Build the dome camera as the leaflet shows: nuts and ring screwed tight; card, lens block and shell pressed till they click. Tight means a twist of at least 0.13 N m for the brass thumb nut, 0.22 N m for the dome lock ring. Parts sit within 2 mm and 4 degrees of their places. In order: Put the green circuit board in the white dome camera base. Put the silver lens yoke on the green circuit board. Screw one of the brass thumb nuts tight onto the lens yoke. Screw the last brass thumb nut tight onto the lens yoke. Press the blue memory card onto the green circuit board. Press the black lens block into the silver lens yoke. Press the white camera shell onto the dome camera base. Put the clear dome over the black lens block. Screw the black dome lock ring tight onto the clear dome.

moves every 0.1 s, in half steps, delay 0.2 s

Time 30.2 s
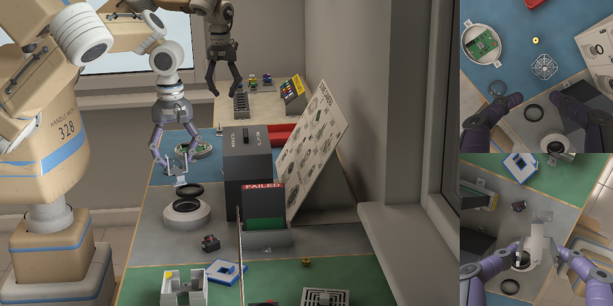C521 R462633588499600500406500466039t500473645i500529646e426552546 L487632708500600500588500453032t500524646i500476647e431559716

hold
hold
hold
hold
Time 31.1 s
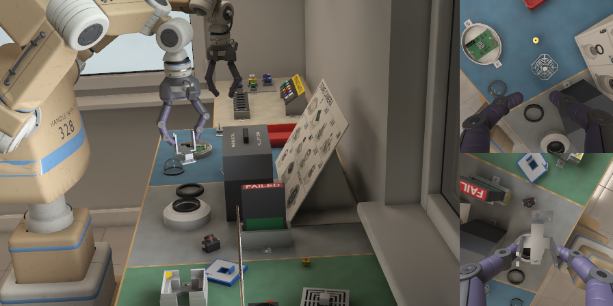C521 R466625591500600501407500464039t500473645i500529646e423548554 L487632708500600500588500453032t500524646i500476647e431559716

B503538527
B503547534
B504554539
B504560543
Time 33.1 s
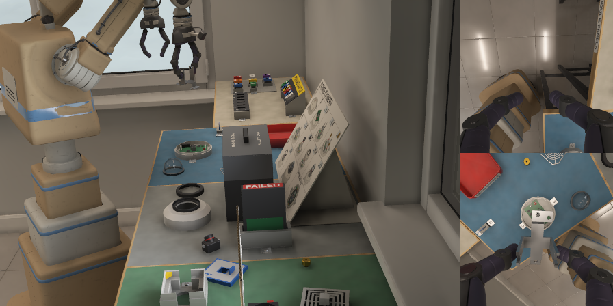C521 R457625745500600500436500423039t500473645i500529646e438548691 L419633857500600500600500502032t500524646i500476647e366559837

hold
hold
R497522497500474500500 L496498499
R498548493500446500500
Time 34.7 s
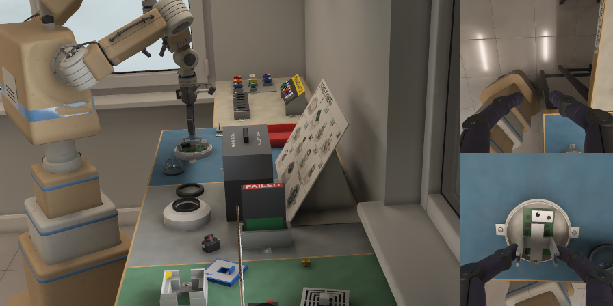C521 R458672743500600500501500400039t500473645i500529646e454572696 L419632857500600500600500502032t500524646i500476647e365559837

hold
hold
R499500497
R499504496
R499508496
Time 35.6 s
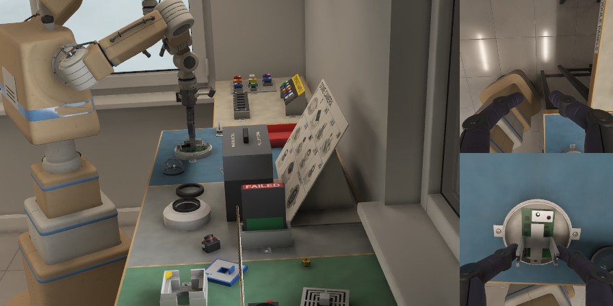C521 R458674743500600500501500400039t500473645i500529646e455573696 L419632857500600500600500502032t500524646i500476647e365559837

R498510499
R498508499t500521493e505518504
R498508499e509522499
R499506497e509522499
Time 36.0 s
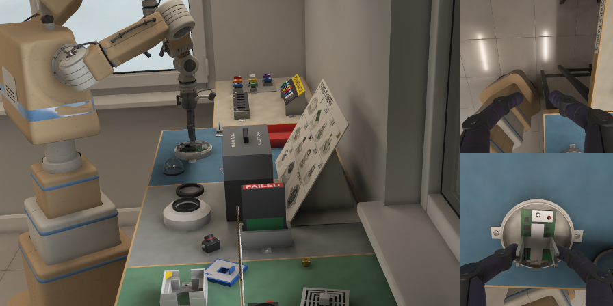C521 R458677743500600500501500400039t500473645i500529646e455575697 L419632857500600500600500502032t500524646i500476647e365559837

R499502497e504512501
hold
hold
hold
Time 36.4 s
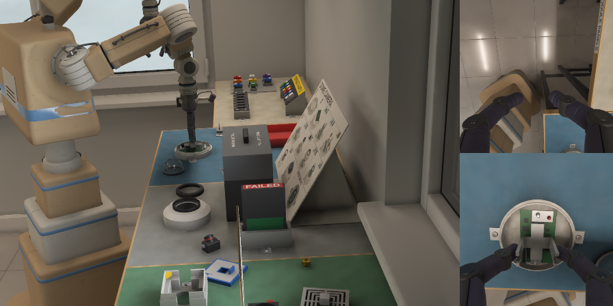C521 R458678743500600500501500400039t500472645i500529646e456578696 L419632857500600500600500502032t500524646i500476647e365559837

Rt500512497i500481494
R498496499t500501500i500498500
R498492499t500498500i500502500
R498484499t500496500i500504500
R499462497t500491500i500508500
R499444497t500489500i500510500
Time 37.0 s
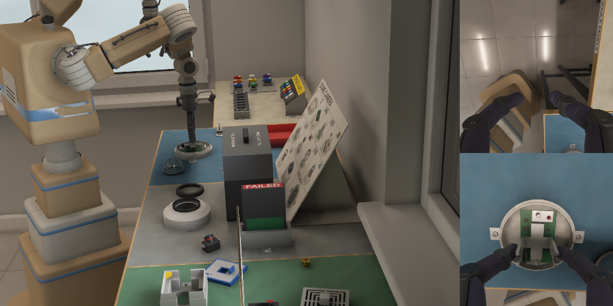C521 R458678743500600500501500400043t500471646i500530647e456578696 L419632857500600500600500502032t500524646i500476647e365559837

R497456497t500493500i500507500
R496480499499500502500i500503500
hold
hold
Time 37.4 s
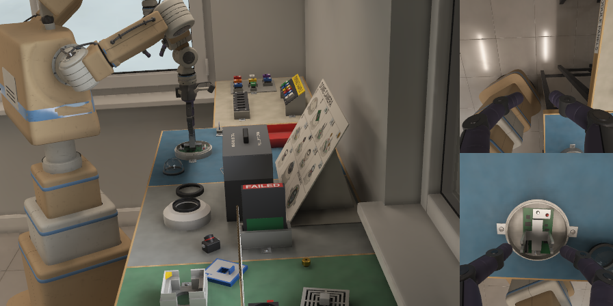C521 R458669743500600501501501400061t500461646i500539647e455573694 L419632857500600500600500502032t500524646i500476647e365559837

R521490488500516500500t500506500i500494500
R543482476500532500500t500512500i500488500
R570482464500552500500t500512500i500488500
R588490455500564500500t500507500i500492500
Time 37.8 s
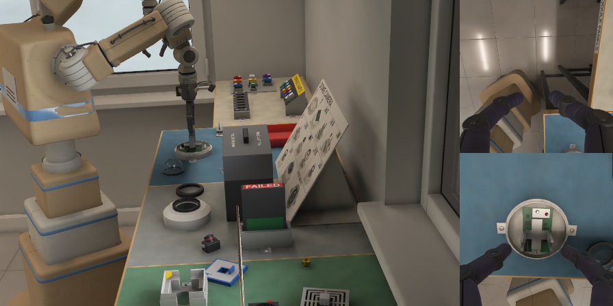C521 R459669742499600500497500400060t500461646i500539647e455572693 L419632857500600500600500502032t500524646i500476647e366559837

R598498449498572499500t500506499i500491498
R598506449499572497500t500503500i500496500
R597524453499574497500t500507498i500490497
R585540456501570498500t500500501i500501501
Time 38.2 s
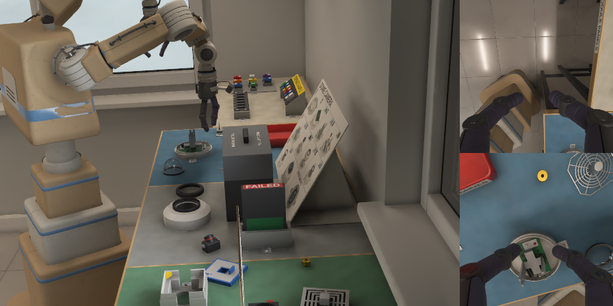C521 R476667734499600500456500410037t500473646i500527646e458575687 L419632857500600500600500502032t500524646i500476647e365559837

R560546469499552497500t500508498i500489497
R536542480499532497500t500498501i500503502
R513524492501514498500
R501504498501504498500i500506502
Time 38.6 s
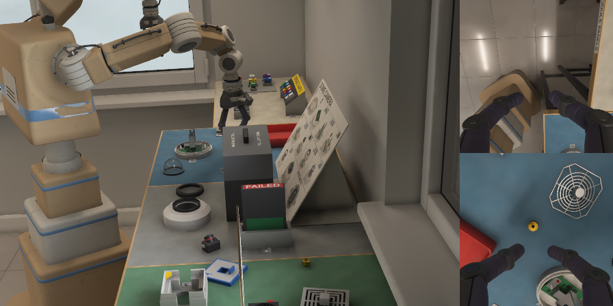C521 R494674725499600500420499440027t500477645i500521645e461583686 L419632857500600500600500502032t500524646i500476647e365559837

R498498499
hold
hold
hold
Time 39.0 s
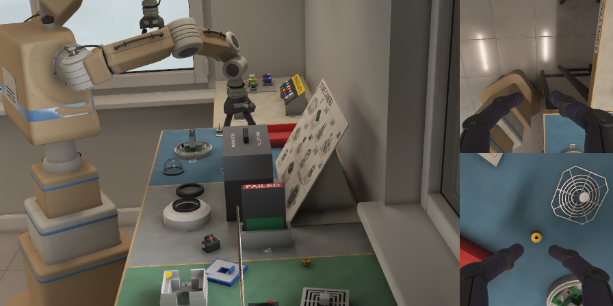C521 R496677724500600500416500446031t500476646i500523647e461586687 L419632857500600500600500502032t500524646i500476647e365559837

hold
R496496501
R495496503
hold
hold
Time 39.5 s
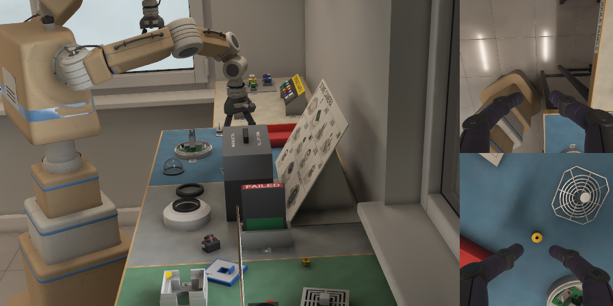C521 R496677725500600500416500445031t500476646i500524647e461586687 L419632857500600500600500502032t500524646i500476647e365559837

hold
R497516497
R497534497
R497544497e506544508
R497542497e506546506
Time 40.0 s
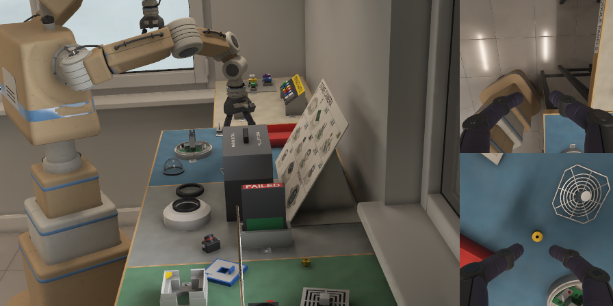C521 R496678725500600500416500445031t500476646i500524647e461587687 L419632857500600500600500502032t500524646i500476647e365559837

R497534497
R496524499
R496510499
hold
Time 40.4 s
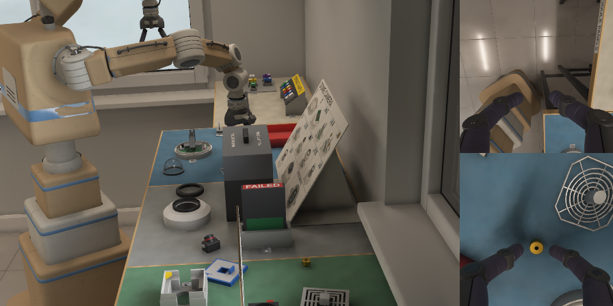C521 R496687725500600500416500445031t500476646i500524647e462594687 L419632857500600500600500502032t500524646i500476647e365559837

hold
hold
R496498499t500505500i500495500
hold
Ri500495500
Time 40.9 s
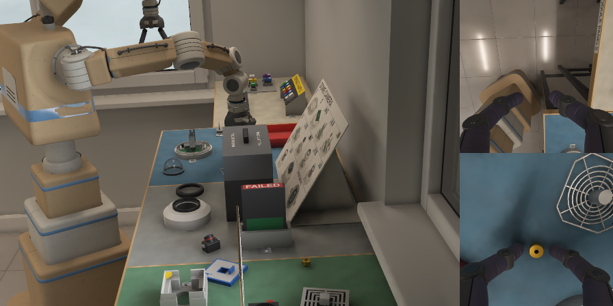C521 R496689725500600500416500445031t500476646i500524647e463595687 L419632857500600500600500502032t500524646i500476647e365559837

Rt500505500i500495500
Rt500504500i500495500
Rt500505500i500495500
Rt500502500i500494500
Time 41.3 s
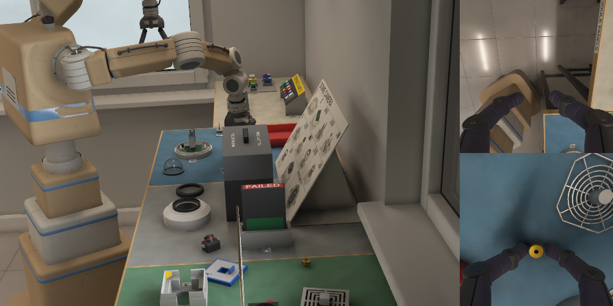C521 R496689725500600500416500445019t500482646i500518647e463595687 L419632857500600500600500502032t500524646i500476647e365559837

Rt500504498i500493497
Rt500508497i500487495
Rt500512495i500483492
hold
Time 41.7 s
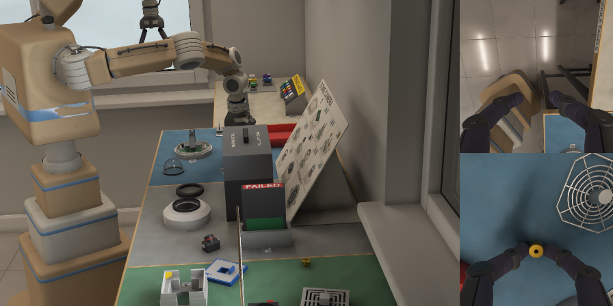C521 R496689725500600500416500445015t500484646i500515647e463595687 L419632857500600500600500502032t500524646i500476647e365559837

Rt500512495i500483493
Rt500508497i500489496
Rt500506498i500492497
hold
hold
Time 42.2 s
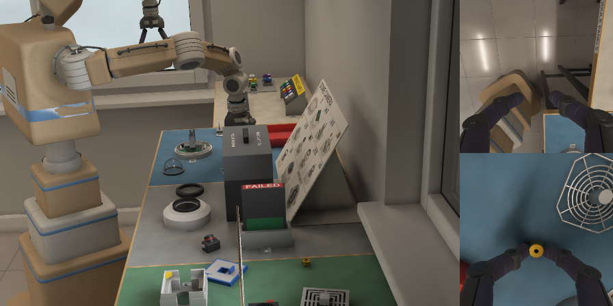C521 R496689725500600500416500445013t500485646i500514646e463595687 L419632857500600500600500502032t500524646i500476647e365559837

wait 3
R498496499t500503499i500495499
R498492499t500501500i500499500
R496476499t500498500i500502500
R496456499t500496500i500504500
R496442499t500491499i500508499
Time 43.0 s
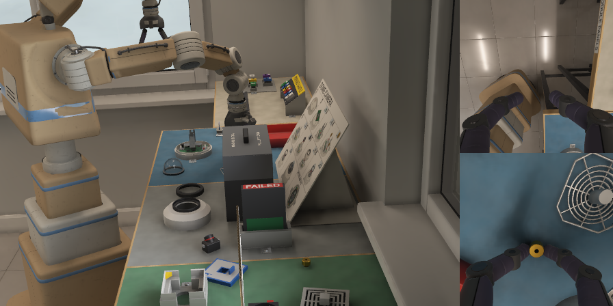C521 R496689725500600500416500445015t500484646i500516647e463595687 L419632857500600500600500502032t500524646i500476647e365559837

R499440497t500493500
R496458499
hold
R496496499
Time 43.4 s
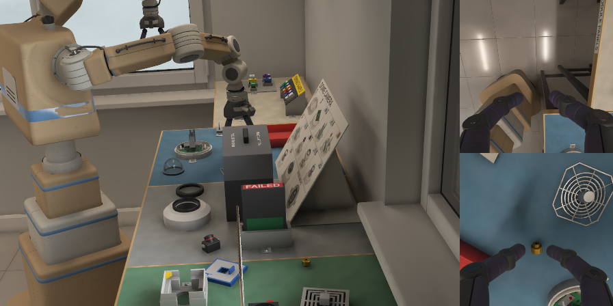C521 R496679725500600500416500445028t500477646i500522646e462589686 L419632857500600500600500502032t500524646i500476647e365559837

hold
hold
hold
R492502504492498493500
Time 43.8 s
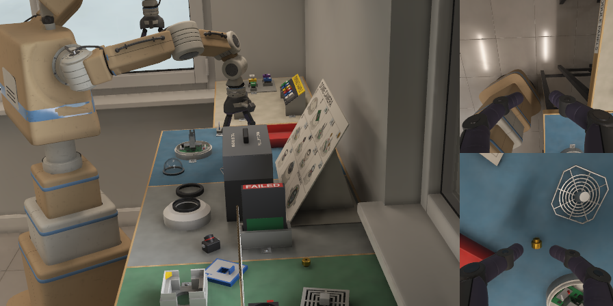C521 R496677725500600500416500445032t500475646i500524646e462588686 L419632857500600500600500502032t500524646i500476647e365559837

R489506509481498488500
R484510516471496480500
R483514520464496476500
R481516521462496473500
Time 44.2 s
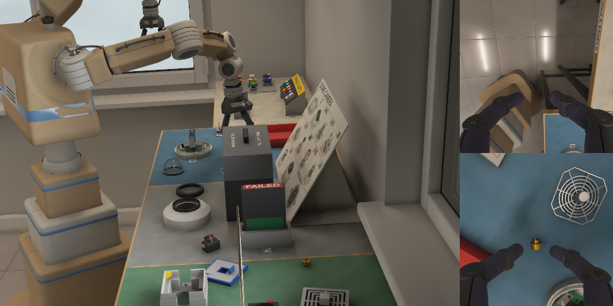C521 R495678726506599491417500444032t500475646i500524646e461588690 L419632857500600501600500502032t500524646i500476647e365559837

R481516521462496473500
R481516519462494473500
R481518519462494473500
R484512516469496478500
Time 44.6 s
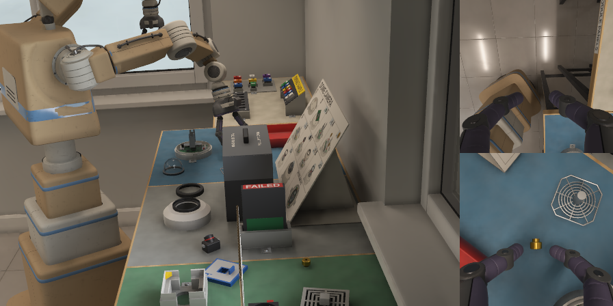C521 R492682730524591466419500442032t500475646i500524646e455592709 L419632857500600500600500502032t500524646i500476647e365559837

R486508512478498483500
R492502504488498490500
hold
hold
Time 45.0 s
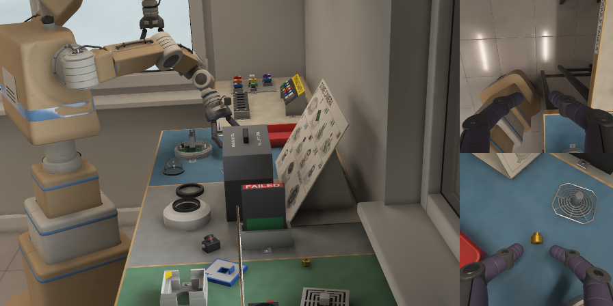C521 R490684733537578450420499440032t500475646i500524646e442603727 L419632857500600500600500502032t500524646i500476647e365559837

hold
hold
R496498492
R497498491
hold
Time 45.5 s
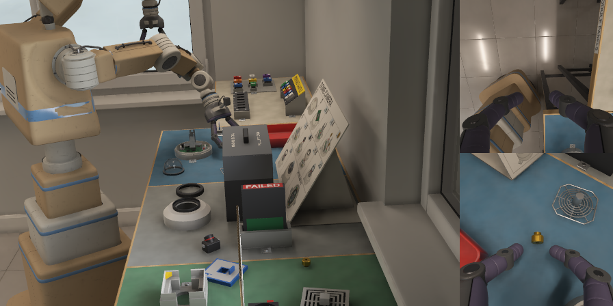C521 R490684733538578450420499440032t500475646i500524646e440604729 L419632857500600500600500502032t500524646i500476647e365559837

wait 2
R498498493
R501502490
R502504488501498498500
R502506488
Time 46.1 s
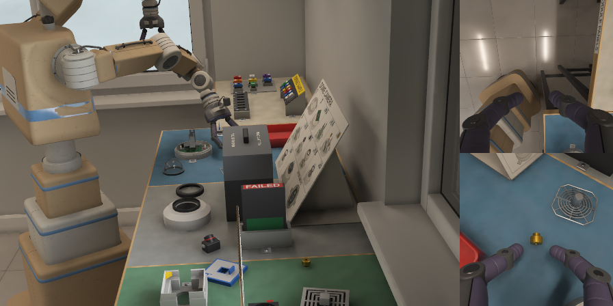C521 R490684732538578450420499440032t500475646i500524646e441604728 L419632857500600500600500502032t500524646i500476647e365559837

R502504488
R504506489
R503506490
R501506490
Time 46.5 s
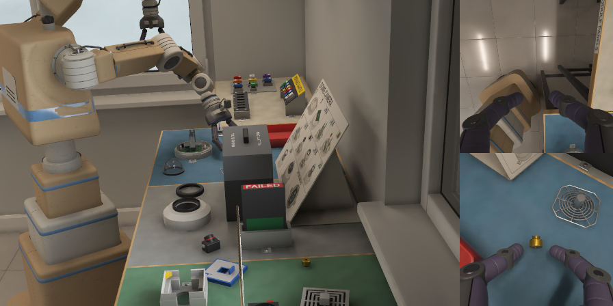C521 R491686731539578450421500439032t500475646i500524646e442604726 L419632857500600500600500502032t500524646i500476647e365559837

R501506490
R503506490
R503506490
R501506490
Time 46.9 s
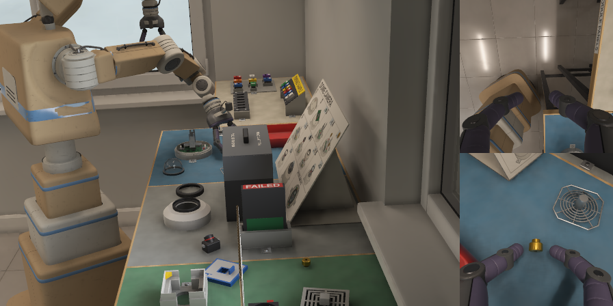C521 R492688729539577450421500439032t500475646i500524646e443605726 L419632857500600500600500502032t500524646i500476647e365559837

R501506492
R498504493
R497504495
R497496497
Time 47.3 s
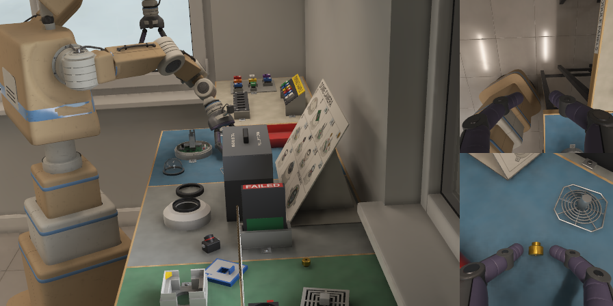C521 R493690728539578450421500439032t500475646i500524646e443607725 L419632857500600500600500502032t500524646i500476647e365559837

hold
hold
hold
hold
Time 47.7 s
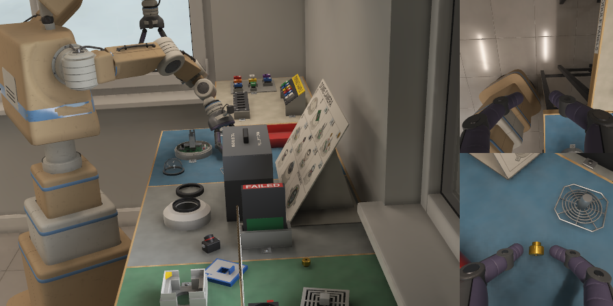C521 R493690728539577450421500439032t500475646i500524646e443607725 L419632857500600500600500502032t500524646i500476647e365559837

hold
Rt500505500i500496500
hold
Rt500505500
Rt500505500i500496500
Rt500505500i500496500
